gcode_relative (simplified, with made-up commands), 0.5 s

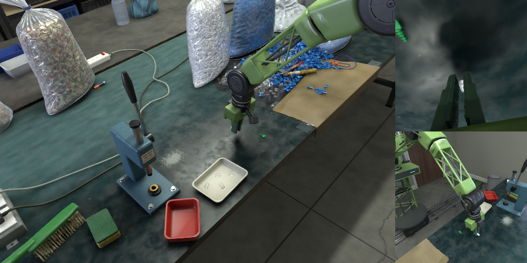R 1085 47 14, 16 3 -99, 3 100 3, 10. Base. Camera 525 690 753, 59 -48 -65, -69 -71 -10

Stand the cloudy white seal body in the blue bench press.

G91 G1 X-19.5 Y68.6 Z37.8 A13.8 B17.5 C-13.9 S0.0
